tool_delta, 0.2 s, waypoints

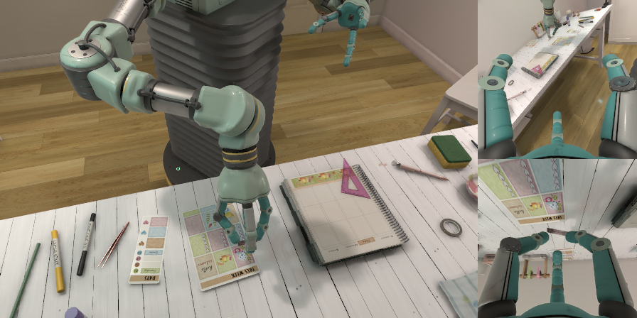R 21 545 292, 10 87 -49, 92 -26 -28, 32, tips 0 -24 146, 21 12 147, -21 12 147. L 284 431 839, -46 29 -84, -89 -12 44, 142, tips 0 82 147, 71 -41 147, -71 -41 147. Camera 632, 1 74 67, 100 -1 0

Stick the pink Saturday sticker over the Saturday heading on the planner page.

R527560505496498496499t500500500i500500500m500500499 L500500500500500500500
